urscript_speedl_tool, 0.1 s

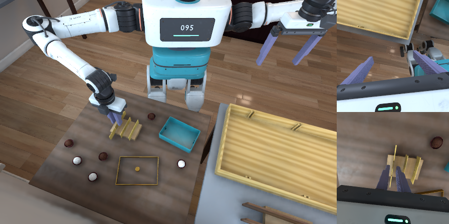R -216 685 396, 0 100 0, 94 0 -33, 20. L 413 426 512, 0 100 0, -100 0 -4, 128. Base. Camera 735, 2 84 55, 100 -2 0

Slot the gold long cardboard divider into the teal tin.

speedl(in_tool([0.006, -0.002, 0.041, 0.00, 0.00, 0.00]), a=5) # right
rq_move(215) # right
speedl(in_tool([0.000, 0.000, 0.000, 0.00, 0.00, 0.00]), a=5) # left
rq_move(0) # left
set_base([0.000, 0.000, 0.00])
